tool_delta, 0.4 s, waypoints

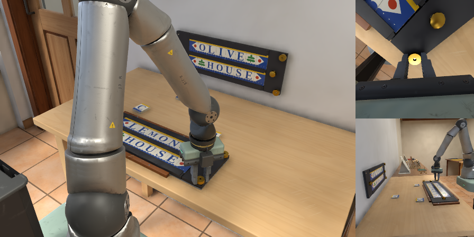R 65 621 671, 0 100 0, 96 0 29, 24. Base. Camera 1512, 0 53 85, 100 0 0

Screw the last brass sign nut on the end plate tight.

R500500500500500501533 B500500500
